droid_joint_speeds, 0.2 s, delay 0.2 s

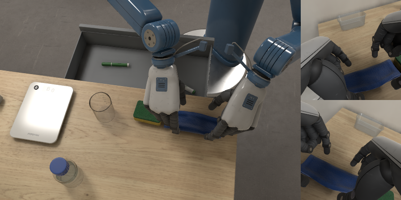R joints 71 -8 -93 83 -132 54 -118, 563 428 953, -17 19 -97, 74 68 0, 55, tips 21 14 177, 21 119 178, 9 62 105, -14 58 94, -30 55 85. L joints -20 19 35 136 30 -80 41, 495 502 952, 29 -32 -90, -74 -67 0, 55, tips 21 -14 176, 21 -119 178, 9 -62 106, -14 -57 94, -31 -55 84. Torso joints 467. Camera 822 720 1816, -22 -40 -89, -82 57 -5

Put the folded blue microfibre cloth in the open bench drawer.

[-0.03, 0.00, -0.03, -0.03, -0.03, -0.04, 0.01, 0.60, 0.000, 0.000, 0.000, 0.000, 0.000, 0.000, 0.000, 0.000, 0.000, 0.000, 0.000, 0.000, 0.000, 0.000, 0.000, -0.03, -0.03, -0.02, -0.04, -0.02, 0.07, -0.03, 0.59, 0.000, 0.000, 0.000, 0.000, 0.000, 0.000, 0.000, 0.000, 0.000, 0.000, 0.000, 0.000, 0.000, 0.000, 0.000, 0.000]
